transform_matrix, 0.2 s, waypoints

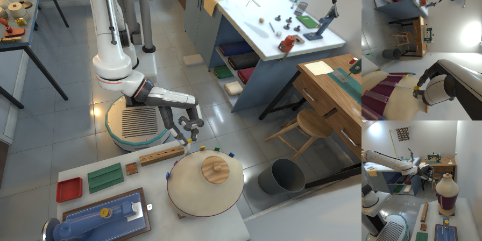R 724 241 395, 71 25 -66, -32 95 1, 0, tips 31 53 177, 31 87 178, 9 62 106, -14 57 94, -30 54 89. Camera 949 143 881, -52 15 -84, 17 98 7
matrix: -0.627 -0.318 0.711 0.724 -0.200 0.948 0.247 0.241 -0.753 0.012 -0.658 0.395; gripper: 0.000; thumb: 0.031 0.053 0.177; index: 0.031 0.087 0.178; middle: 0.009 0.062 0.106; ring: -0.014 0.057 0.094; little: -0.030 0.054 0.089

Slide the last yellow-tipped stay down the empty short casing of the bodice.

matrix: -0.616 -0.326 0.717 0.723 -0.210 0.945 0.250 0.242 -0.759 0.003 -0.651 0.382; thumb: 0.031 0.060 0.175; index: 0.030 0.082 0.176; ring: -0.014 0.057 0.095
